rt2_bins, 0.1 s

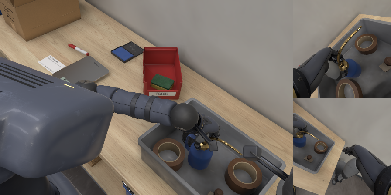R 462 -233 319, 0 0 -100, 100 0 0, 96, tips 15 -12 123, 21 106 124, 4 106 125, -13 107 122, -28 104 102. L 559 22 137, 0 0 -100, -98 17 0, 32, tips 15 -23 124, 21 -71 126, 4 -70 126, -13 -63 122, -28 -66 109. Camera 59 -197 903, 48 48 -74, 72 -69 3

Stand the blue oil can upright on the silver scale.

0 128 128 128 128 128 128 0 128 128 128 128 128 128 128 128 128 128 128 128 128 128 128 128 128 143 128 128 128 209 128 128 128 128 128 128 128 128 128 128 128 128 128 128 128
